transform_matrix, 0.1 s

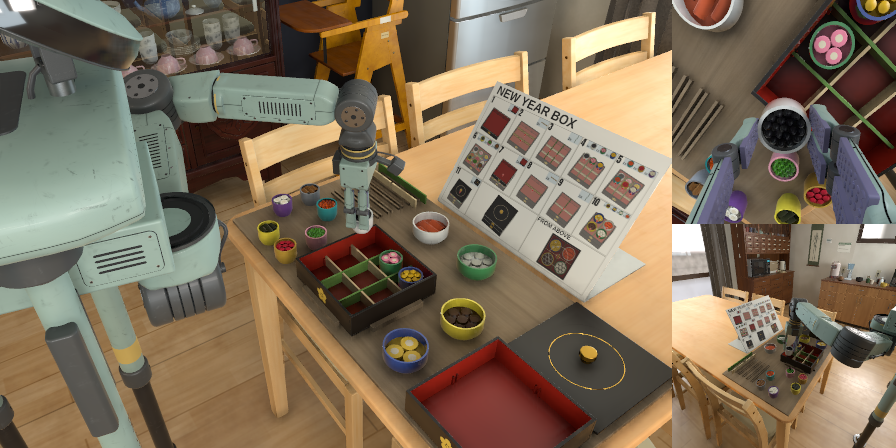R 590 222 834, 7 10 -99, -58 -81 -12, 45. Base. Camera 241 -670 1523, 25 76 -60, 94 -34 -3
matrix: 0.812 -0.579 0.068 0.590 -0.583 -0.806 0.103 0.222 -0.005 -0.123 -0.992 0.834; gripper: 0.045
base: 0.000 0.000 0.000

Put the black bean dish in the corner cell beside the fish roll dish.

matrix: 0.812 -0.577 0.082 0.602 -0.583 -0.804 0.116 0.203 -0.001 -0.142 -0.990 0.832; gripper: 0.038
